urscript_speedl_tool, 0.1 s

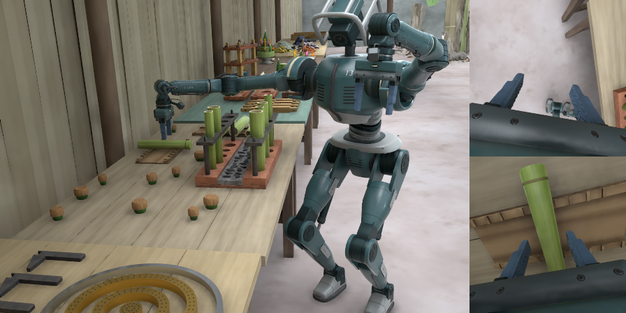R -323 530 2069, 0 100 0, -20 0 -98, 60. L 345 275 1247, -13 98 -12, -76 -2 65, 77. Base. Camera 1350, -1 30 95, 100 5 0

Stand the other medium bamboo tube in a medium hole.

speedl(in_tool([0.004, 0.007, 0.021, 0.00, 0.00, 0.00]), a=5) # right
rq_move(116) # right
speedl(in_tool([0.000, 0.000, 0.000, 0.00, 0.00, 0.00]), a=5) # left
rq_move(78) # left
set_base([0.000, 0.000, 0.00])
